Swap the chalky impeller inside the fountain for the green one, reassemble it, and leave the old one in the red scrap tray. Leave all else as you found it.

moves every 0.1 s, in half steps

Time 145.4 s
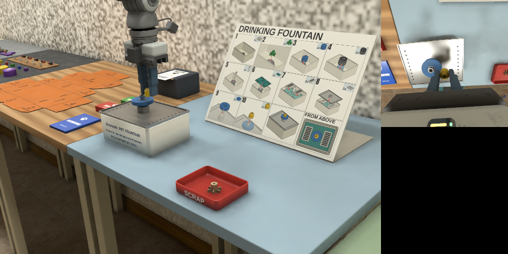C522 R470575506500600500573499431023e421482436

R463488547
R479500528
R490510513
hold
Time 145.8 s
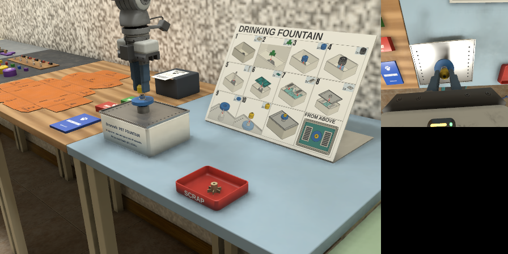C522 R464575514500600500573500431023e419484439

hold
R500500500
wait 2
R500506500
R500510500
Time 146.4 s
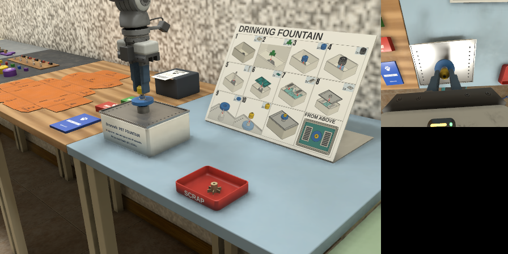C522 R464576514500600500573500431023e419484440

R500512500
R500508500
hold
R500500500
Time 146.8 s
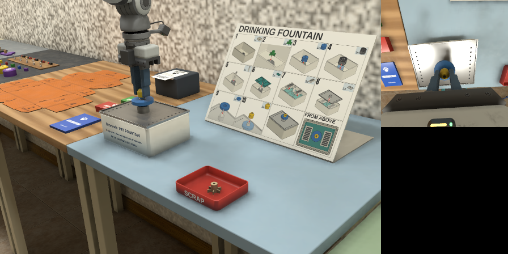C522 R464578514500600500573500431023e419485440

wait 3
R501506498
R501512498
R500518500
R500520500
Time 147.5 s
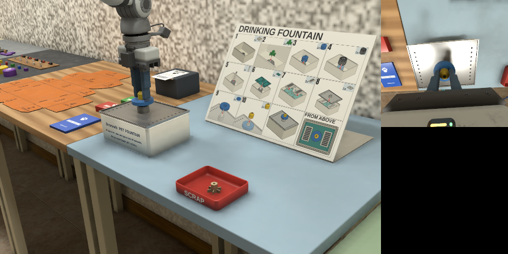C522 R464579514500600500573500431023e419485441

R500528500
R500534500
R500536500
hold
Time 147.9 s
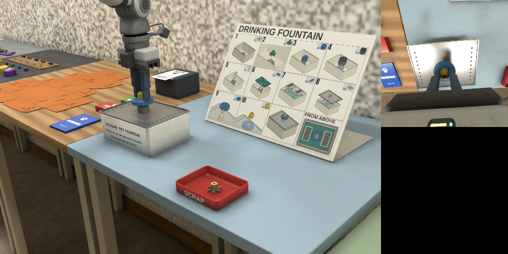C522 R464579514501600501573500431023e419485441

hold
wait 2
R500520500
R500506500
R500500500
